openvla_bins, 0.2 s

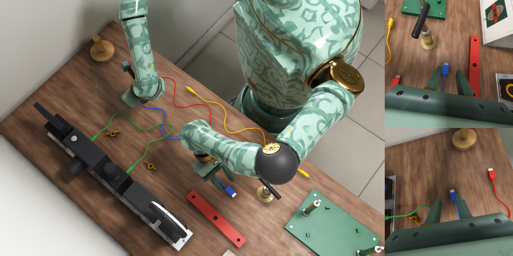R -214 -117 1351, -42 1 91, 61 -74 30, 34. L 99 166 1222, 42 71 57, -75 63 -22, 34. Base. Camera 1268, -4 -39 -92

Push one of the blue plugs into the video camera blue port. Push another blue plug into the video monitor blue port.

130 127 134 128 132 138 79 133 131 133 128 125 120 80 128 128 128
